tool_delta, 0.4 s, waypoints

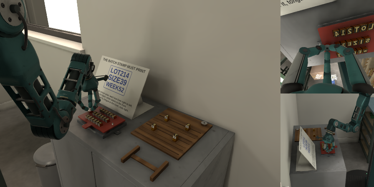R -229 469 835, 0 100 0, 10 0 -100, 14, tips 0 -15 152, 13 8 153, -13 8 153. Base. Camera 1426, 0 43 90, 100 0 0

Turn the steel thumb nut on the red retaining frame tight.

R500500499500501400499t500501500i500500500m500500499 B500500500
